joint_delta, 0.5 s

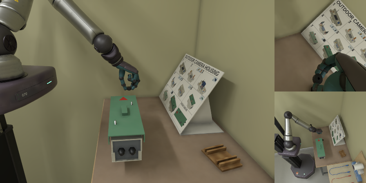R joints -93 53 -54 118 -60 -25 96, 384 348 151, 0 -1 -100, 83 56 0, 18, tips 15 30 124, 24 63 125, 7 63 125, -10 42 57, -21 41 52. Torso joints 836. Base. Camera 586 -491 455, -18 92 -35, 98 19 0

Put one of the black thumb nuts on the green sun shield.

R732486410499303068112485t501511497i499494498m500495498r500500500l500501499 B500500500
